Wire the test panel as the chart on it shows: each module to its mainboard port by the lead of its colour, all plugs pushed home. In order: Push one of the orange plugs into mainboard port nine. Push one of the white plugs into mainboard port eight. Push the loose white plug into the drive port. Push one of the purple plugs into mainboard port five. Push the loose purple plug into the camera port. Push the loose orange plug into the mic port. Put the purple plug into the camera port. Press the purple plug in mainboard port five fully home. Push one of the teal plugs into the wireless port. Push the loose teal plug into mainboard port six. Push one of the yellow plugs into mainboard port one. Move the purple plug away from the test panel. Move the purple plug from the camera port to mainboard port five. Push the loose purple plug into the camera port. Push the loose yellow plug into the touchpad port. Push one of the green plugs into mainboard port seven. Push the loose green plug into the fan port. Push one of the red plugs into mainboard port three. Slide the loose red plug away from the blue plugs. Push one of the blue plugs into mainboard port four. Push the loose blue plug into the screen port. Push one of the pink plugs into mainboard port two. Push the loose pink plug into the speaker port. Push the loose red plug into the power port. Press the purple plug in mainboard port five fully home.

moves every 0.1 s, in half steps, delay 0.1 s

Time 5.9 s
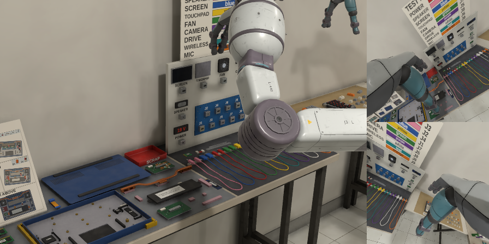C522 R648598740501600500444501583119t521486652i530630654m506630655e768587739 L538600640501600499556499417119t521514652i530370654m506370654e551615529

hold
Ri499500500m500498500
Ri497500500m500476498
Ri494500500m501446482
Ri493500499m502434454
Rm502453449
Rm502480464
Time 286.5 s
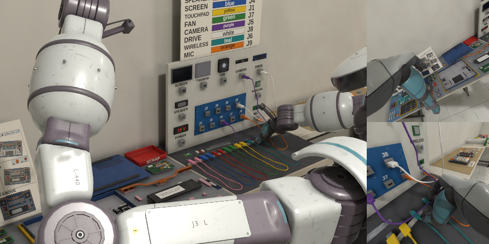C522 R580719746450582527545499589009t525538633i526579635m509555583e684638644 L439600524501600499563499422119t521514652i530370654m506370654e462615414

hold
Rm500499503
Rm500499503
R498500504500502500500m500500503e492494502
R493500511e483494506
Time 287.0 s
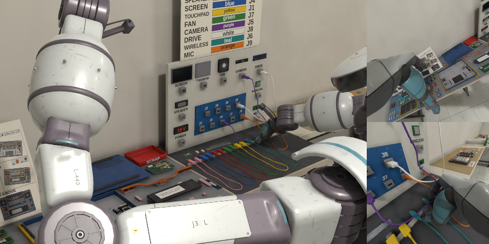C522 R581719747450582527546499589008t524538633i527578635m509554588e683638644 L440600524501600499563499422119t521514652i530370654m506370654e462615414

R494500513500510500500m500500502
R502502508500522500500t500499500i500501500m500500502
R507500503502532499500t500499501m500500504
R506502499500536500500t500502500i500498500m500500502
R502502496500530500500t500505499i500495499m500500497
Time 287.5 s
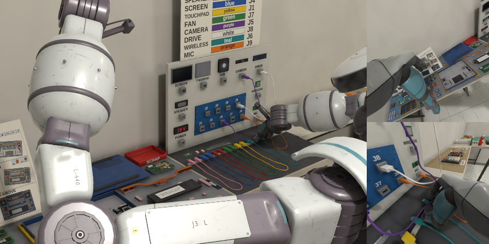C522 R581719749455582536561499579009t524538633i527579635m509554592e678639645 L439600524501600499563499422119t521514652i530370654m506370654e462615414

R501502497499516498500t500506498i500494498
R500502500499506498500t500505498i501495498m500500496
Rt500503499i500498499m500500496
Rt500500501i500500501m500500496
Rm500500496
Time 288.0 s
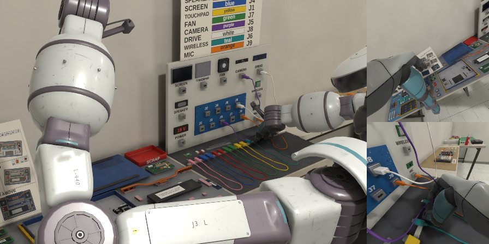C522 R581720749459582540569499572000t525543631i527574633m509554586e674640646 L439600525501600499563499422119t521514652i530370654m506370654e462615414

Rt500501500m500500497
Ri500498500m500501498
Rt500502500
Rm500501499
Rt500502500
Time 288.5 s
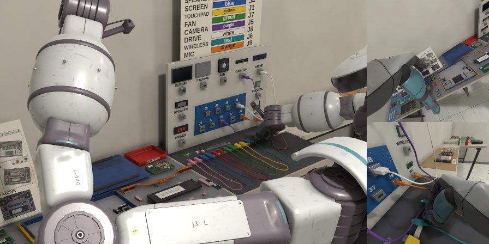C522 R581719749460582540569499572001t525543632i527574635m509555582e674640646 L439600524501600499563499422119t521514652i530370654m506370654e462615414

Rt500504499i501496499m500500498
R500498500m500500498
R502496499t500505498i501495498m500500498
R511496491e513490499
R519498481502502499500m500500499e521490496
R513502487t501505499i501495498
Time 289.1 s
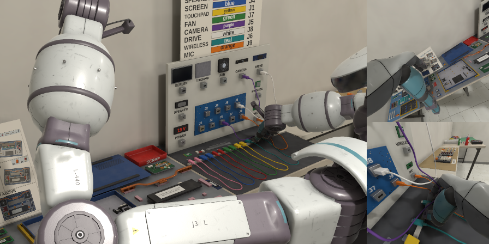C522 R582719748460582540569499572000t524544632i527573635m509555580e676639646 L439600525501600499563499423119t521514652i530370654m506370654e462615414

R500506500500500500500
Rt501503499i500497498m500500503
Rt500499500i499501499m500499508
Rt500496500i499503500m500499511
Rt500496501i499503501m500500508
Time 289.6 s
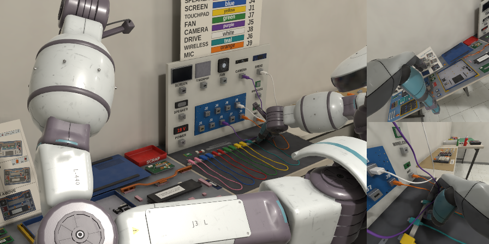C522 R584719747460582541570498572000t524544633i527574635m509554585e677639645 L439600525501600499563499422119t521514652i530370654m506370654e462615414

Rt501496501i500503501m500500506
R500502500498502501500t501498500
R500504500496516505500
R500504500492526507500
R497502499493520504500i499500500
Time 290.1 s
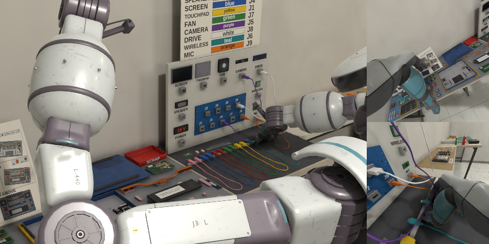C522 R584720747461582542573500568006t525540633i527577636m509554593e676639646 L440600524501600499563499422119t521514652i530370654m506370654e462615414

Rt499500500
hold
R500502500
hold
hold
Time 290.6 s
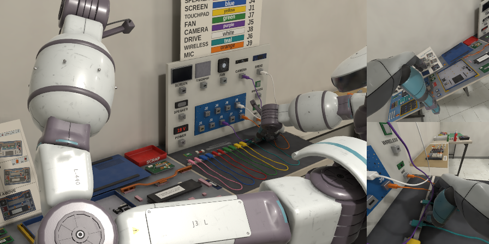C522 R584720747463583543579504561006t524539633i526577635m509554593e673640646 L440600524501600499563499422119t521514652i530370654m506370654e462615414

hold
R498504501t500502500i500498500
Rt501505500i501495500
hold
Ri500495500
Rt500501499i500498499
Rt500506497i501493497m500500497
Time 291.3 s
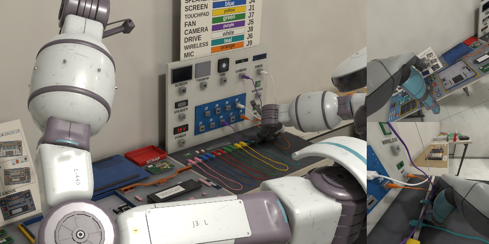C522 R584720747463583543579504561000t524543633i527573635m509554593e673640646 L440600524501600499563499422119t521514652i530370654m506370654e462615414

Rt501511495i502489495m500499496
Rt501512495i502489495
Ri502489495m500500496
Rm500500496
Rm500500496
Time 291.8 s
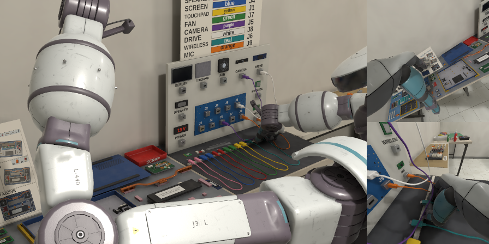C522 R584720747463583543579504561000t524544632i527572635m509554587e672640646 L440600524501600499563499422119t521514652i530370654m506370654e462615414

Rm500500496
hold
Rm500500496
hold
hold
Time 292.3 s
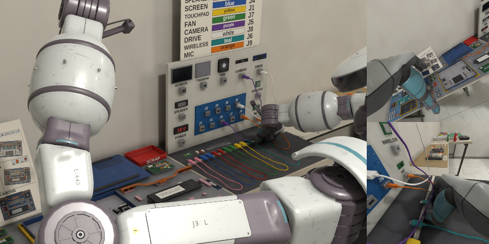C522 R584720747463583543579504561000t524544632i527572635m509554582e672640646 L440600524501600499563499422119t521514652i530370654m506370654e462615414

R498500501m500501498
R500498500
R502494499
R504490495
R509492480
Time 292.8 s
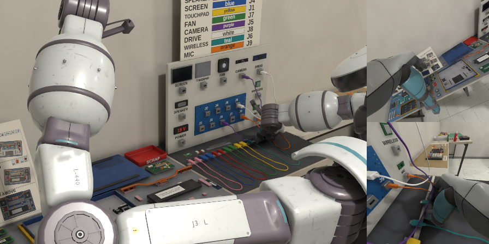C522 R584719746463583543579504561000t524544633i527572635m509555579e673640646 L439600525501600499563499423119t521514652i530370654m506370654e462615414

R515496463e530488496
R523498449500502500500e542488493
R527496441e552488489
R534494437e557492486
R541484436500502500500e564486482
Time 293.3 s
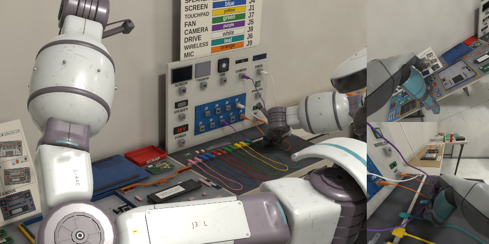C522 R589718734463582543579503561000t524544633i527572635m509555579e682638644 L439600525501600499563499422119t521514652i530370654m506370654e462615414

R551472438e569482479
R559456450e570480476
R562440479499502498500e571476474
R561430508e558474476
R551426537e537476484
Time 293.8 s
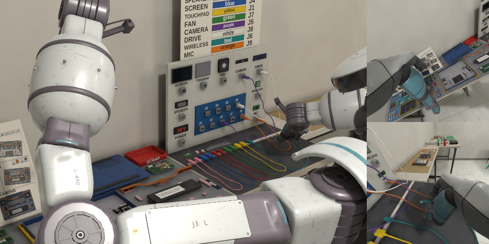C522 R606704723465582544580503559000t524544633i527572635m509555579e703631638 L440600524501600499563499422119t521514652i530370654m506370654e462615414

R538426559498502501500e519474493
R521436576 Le500500500
R504444587500502500500
R487456590502504499500
R475474590
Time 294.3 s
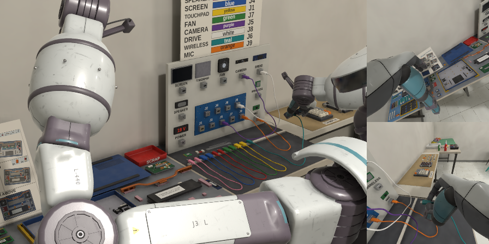C522 R610688744465583544582504558000t524544633i527572635m509555579e700626639 L440600524501600499563499423119t521514652i530370654m506370654e462615414

R462482588502502499500
R455490584502502499500
R452498576e410502524
R453502568e410504522
R454504559503504501500e409508520
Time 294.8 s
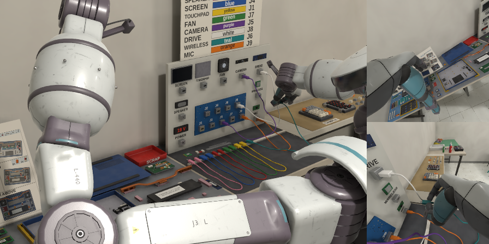C522 R599685766466583544582503557000t524544633i527572635m509555579e676627646 L439600525500600499563499423119t521514652i530370654m506370654e462614414

R457508552e412512516
R461502547e420508511
R468504536
R481502519
R494502506
